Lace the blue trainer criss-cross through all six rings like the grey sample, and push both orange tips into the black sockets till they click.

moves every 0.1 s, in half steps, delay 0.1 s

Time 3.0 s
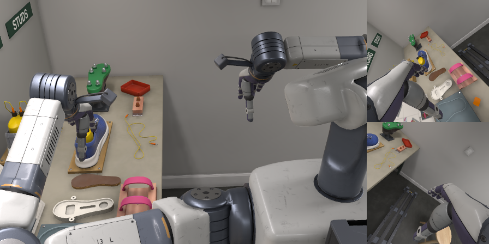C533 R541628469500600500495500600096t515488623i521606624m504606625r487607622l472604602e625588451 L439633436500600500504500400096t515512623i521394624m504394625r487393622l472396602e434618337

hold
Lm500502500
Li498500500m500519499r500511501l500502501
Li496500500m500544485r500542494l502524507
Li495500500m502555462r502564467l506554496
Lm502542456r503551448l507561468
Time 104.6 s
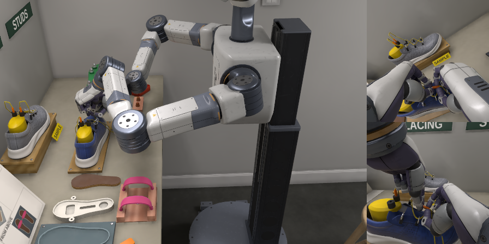C533 R409688552462569438408466519000t518536605i519553607m506544572r490540564l479539558e470638653 L410682549499599510600500509000t515461625i517446626m507457568r490459561l479460555e462648468

Rm500500497r500500497l501501497
Ri502492496m500500497r500500497
Rm500500497r500500497l500500498
Rm500500497r500500497l500500498 Lt501496499i500504499
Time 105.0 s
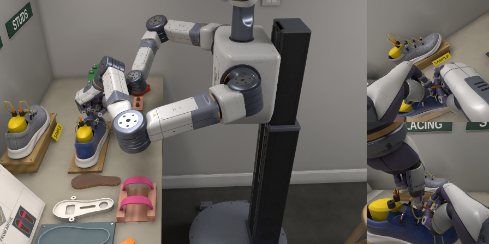C533 R409688552462569438408466519000t518537605i520553607m507544569r490540561l479540555e470638653 L410682549499599510600500509000t515461625i517446626m507457568r490459561l479460555e462648468

Lt500498500i500501500
Rt501508496m500500497r500501498l500501498 Lt500500499i500498500
Lt500502499i500496500
Lt500503499i500494500
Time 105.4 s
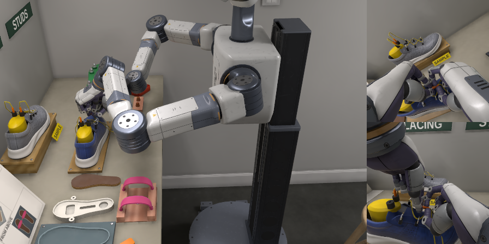C533 R409688553461569438408466519000t518537605i525552607m507544565r490540558l479540553e470638653 L410682549500599510600500509000t515464626i516447626m507457568r490459561l479460555e462648468

Rt501508496i496493496m500501498r499501499l500501499 Lt500503499i499493500m500500503r500500502l500500502
Li499495500m500501503r500501503l500501503
Lm500500504
Ri499491494r500502499 Lt500499500r500500502l500501503
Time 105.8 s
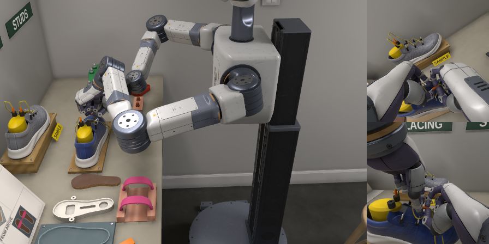C533 R409688552462569438408466519000t517538605i522553608m507545563r490541557l478541551e470638653 L410682549499599510600500509005t515468625i516440626m507457571r490459563l479460557e462648468

Lr500500502
R498500501 L498498497t500499500m500499502r500500502
R495500503508502497500 L487490482504496492500
R489502505518506490500 L471484466511494485500t500498500
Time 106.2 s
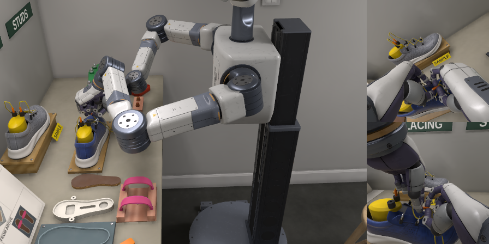C533 R409688553462569439408466519000t517538605i522552608m507545562r490543556l478542551e470637653 L410681549500599511600499509005t515468625i516439626m507456574r490460565l478461559e462647467

R485502506525508487500 L456494465516490477500
R482502505528508485500 L450508474517490476500t500499500
R480504507530508486500e477444460 L466512490513494484500
R481504508530508486500e477448453 L487506499505498494500
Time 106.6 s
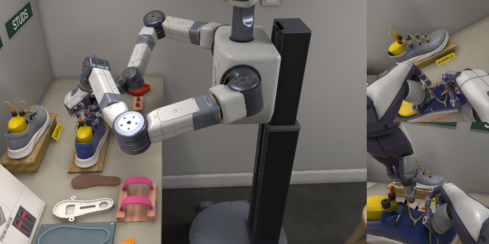C533 R406689554465580451406470518000t516538605i523552608m507545562r490543556l478542551e467631649 L403680543512597520598485514004t515466625i516439626m507456574r490460566l478461560e462648466

R483506504530508486500
R484510499527508486500
R488516494519506492500
R493518490
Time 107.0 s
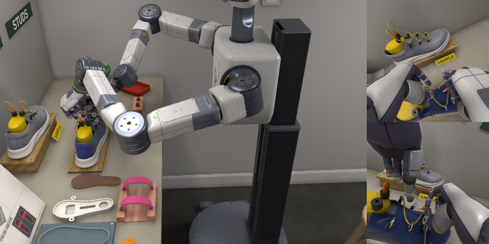C533 R403691556471592472405476518000t516538605i523552608m507545562r490543556l478542551e462622638 L401681543515596522597482514004t515466625i516439626m507456574r490460566l478461560e462648467

R495512493502502499500
R498504497 L500500500
hold
hold
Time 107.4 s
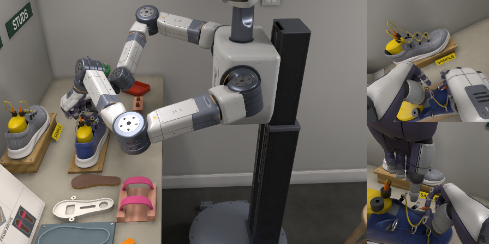C533 R402693555472592474405476519000t516538605i523552608m507545562r490543556l478542551e461623636 L401681543515596522597482514004t515466625i516439626m507456574r490460566l478461560e462648467

hold
hold
R498504504490510492500 L498500501499498496500
R495508506480520485500 L498500501500496493500
R493508505475524481500e502508506 L497500502499496491500
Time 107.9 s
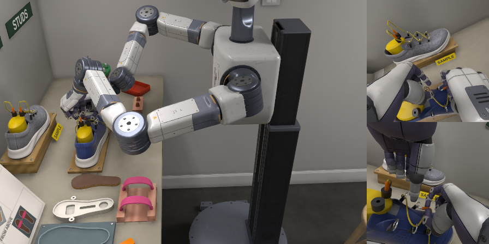C533 R402693554473592472405478521000t516538605i523552608m507545562r490543556l478542551e461623636 L401681543516596522597481515004t515466625i516439626m507456574r490460566l478461560e462648467

R493506500477522482500 L498502501499496491500
R496502498486516490500 L500500500501496494500
R499500498495508496500
hold
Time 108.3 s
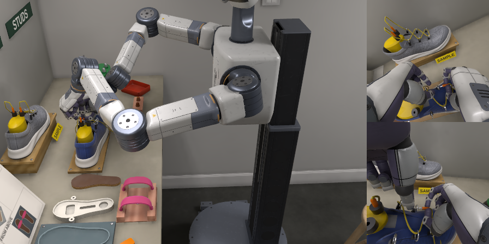C533 R401695555478590462408493538000t516538605i523552608m507545562r490543556l478542551e461625637 L401681543520595523595476517004t515466625i516439626m507456574r490460566l478461560e461648469

hold
hold
R498500494502498499500 L498500501
R499502488
R500502486 L497500500500502500500
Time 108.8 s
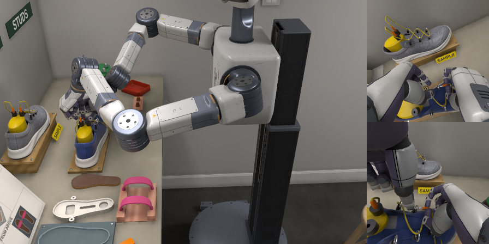C533 R401695554478590463408494538000t516538605i523552608m507545562r490543556l478542551e461625636 L401681543520595523595475518004t515466625i516439626m507456574r490460566l478461560e461648469

R500502490
R500500493 L500500500
R499498496 L501502502
R500498497497498500500 L501508504494500499500
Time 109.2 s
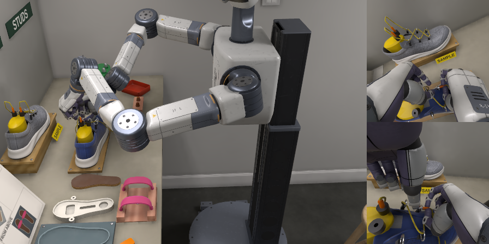C533 R401695552479590463408494538000t516538605i523552608m507545562r490543556l478542551e460626635 L401681543520595523595475517004t515466625i516439626m507456574r490460566l478461560e461648469

R500496497493496500500 L499514506489498498500
R502500499486492500500 L501518509483498497500
R499502498477490502500 L501520509483498497500
R498506497471488501500 L501518509486500498500
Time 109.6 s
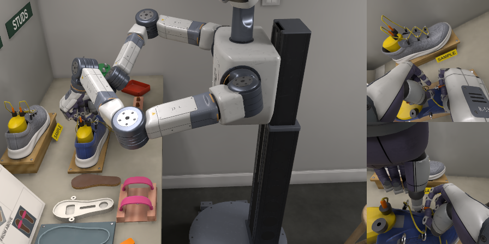C533 R401694551480588458407496535000t516538605i523552608m507545562r490543556l478542551e461627637 L401683544521596517595476519004t515466625i516439626m507456574r490460566l478461560e461647473

R498506497471486501500 L501514504
R498504494474488501500e514522530 L501512502497500500500
R498502494478490501500 L503514500
L503512500
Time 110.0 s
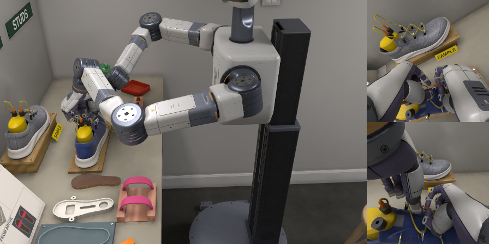C533 R401695550484579440404501527000t516538605i523552608m507545562r490543556l478542551e464632644 L401687545523597511595476521004t515466625i516439626m507456574r490460566l478461560e460647476

R500500500 L503510500
hold
hold
L500500500
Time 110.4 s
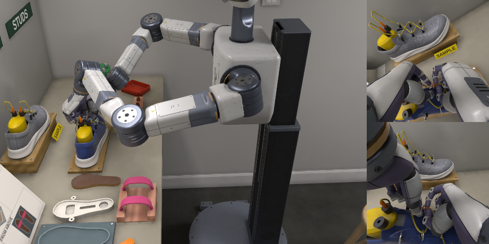C533 R401695549485575436403502525000t516538605i523552608m507545562r490543556l478542551e465633645 L402689545523597510595476521004t515466625i516439626m507456574r490460566l478461560e460648476

hold
hold
Lt500495500i501506500
L501502502
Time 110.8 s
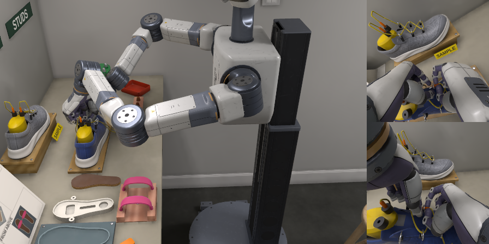C533 R401695549485575436403502525000t516538605i523552608m507545562r490543556l478542551e465633645 L402689545523597511595476521004t515466625i516439626m507456574r490460566l478461560e460648476

Lt500495500i501506500
Lt500495500i500506500
Li500501500
Lt501495498i501506498m500500499r500500499l501500499
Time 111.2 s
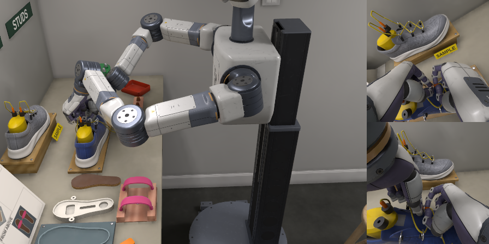C533 R401695549485576436403502525000t516538605i523552608m507545562r490543556l478542551e465633645 L402689545522597511595476521000t515462625i516445626m507456574r490460566l478461560e460648476

Lm500500497r500500497l501499498
Lt501494498i501508498l501500497
Lm500500497r500500497
Rt502507497i498493496m500500501r500500501 Lm500500497r500499498l500500498
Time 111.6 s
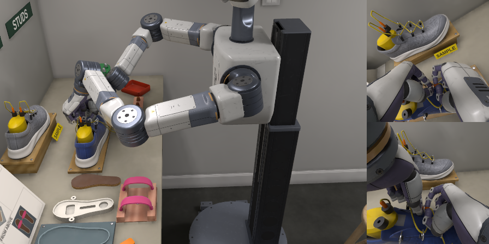C533 R401695549485576436403502525000t516538605i522552608m507545562r490543556l478542551e465633645 L402689545522597511595476521000t515461624i516446626m507456572r490460563l479460558e460648476

Rt502502499i498498498m500499505r500498503l501498502
Rt501495502i496508500m500501508r500497506l501498505
Rt502494501i498510500m500499509r500498508l501498508
Rt501494501i497511500m500499507l500499506 Lt500494498m500500498r500499499l500499499
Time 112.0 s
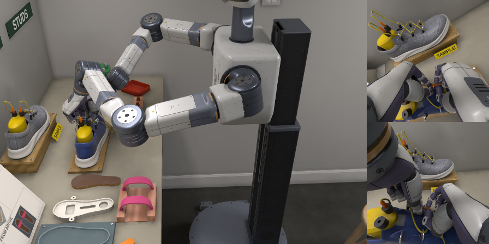C533 R401695549485575436403502525000t516536605i520554608m507544567r490541559l479540553e465633645 L402689545522597511595476521000t515460625i516446626m507456569r490459562l479460556e460648476

Rt501495501i499505500r500500504
Rt501496501r500500502 Lt501494498r500500498
Ri500499500l500500501 Li501507498
hold
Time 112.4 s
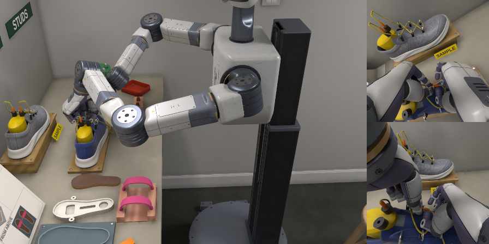C533 R401695549485575436403502525008t518531606i518564608m507543574r490540566l479539559e465633645 L402689545522597511595476521000t514460624i516446626m507456567r490458560l478459555e460648476

hold
hold
hold
R502498503497500502500t500499502 L502500499496498498500
R505490514495504506500t499499502 L501496494489492495500
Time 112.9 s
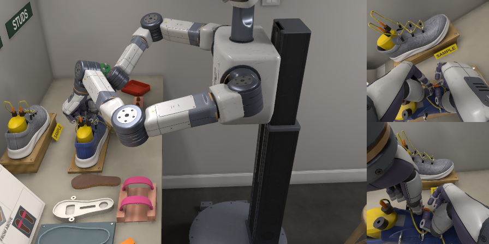C533 R401695549485576436403502525008t518530606i518563608m507543574r490540566l478539560e465633645 L402689545522597511595476521000t514460624i516446626m507456567r490459560l478459555e460648476

R510480518500504510500 L504492492481486494500
R515470514509502516500t499500500 L508488490475480496500t501495499
R518468505517498520500t500501499 L511484492474482498500r500500501e491470536
R519470496521496519500 L515480497475490503500i501506498e494470529
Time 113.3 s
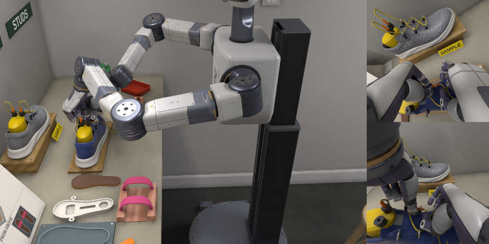C533 R402691552479575437404496526009t517529608i518563608m507543574r490540566l478539560e467634649 L403688544525597502591476532000t515461625i516447626m507456567r490459560l478459555e459645481

R519472492523494518500t500501499 L517476500482504510500t500493498i501507498m500500501
R518474490523494518500 L517474500493522515500
R519476492524494517500e491474484 L514476492503532518500
R518474490524496517500e489470478 L513476491508536519500
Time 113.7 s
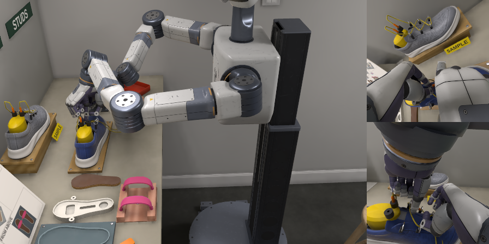C533 R406686551471580448405479521008t517530607i518563608m507543574r490540566l478539560e466630648 L406683543519598490593485533000t515460625i516447626m507456568r490459560l478459555e458641482

R516476491523496516500 L510480490510534518500
R516482491520496515500 L509482491510530515500
R511486495515496511500 L504486495507522510500
R506494498 L503494498503512505500
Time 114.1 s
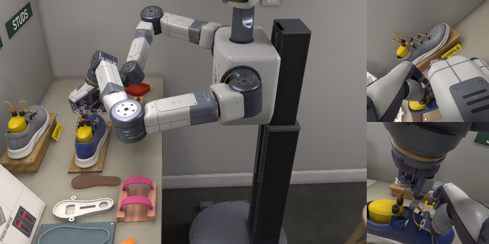C533 R409681550463584460407465514008t517530607i518563608m507543574r490540566l478539560e465625644 L407679541505600493599496510000t514460625i516448626m507456568r490459560l478459555e460641470

hold
hold
hold
R498504497489502498500
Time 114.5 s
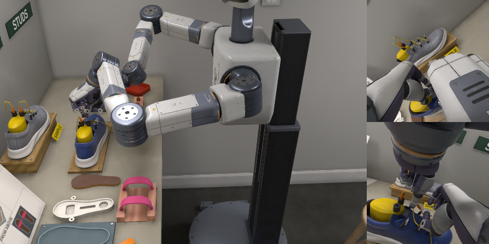C533 R410680550461584462408463512008t517530607i518563608m507543574r490540566l478539560e464624643 L407678541502600494600498504000t514460625i516448626m507456568r490459560l478459555e461641467

R497506495477504499500
R495510493467508499500e504538512
R494510492463508499500
R493514490462508498500
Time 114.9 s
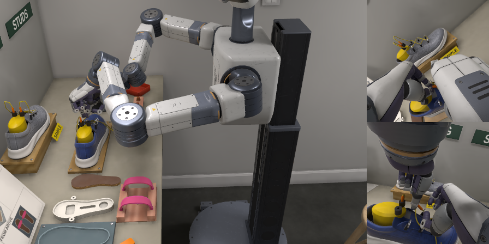C533 R409681548461579452408466519008t517530607i518563608m507543574r490540566l478539560e465629645 L407678541502600494600498504000t514460625i516448626m507456568r490459560l478459555e461641467

R494516487466508497500
R492514486477506499500
R493510483488502501500
R495506489496500501500
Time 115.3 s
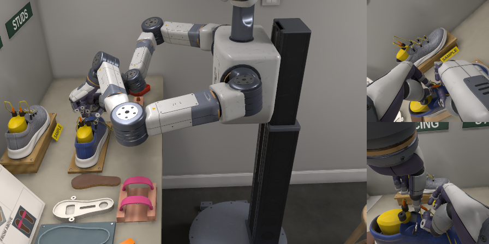C533 R407683545459567438409473531008t517530607i518563608m507543574r490540566l478539560e466639646 L407678541502600494600498504000t514460625i516448626m507456568r490459560l478459555e461641467

hold
hold
hold
Rt500505500i500495500
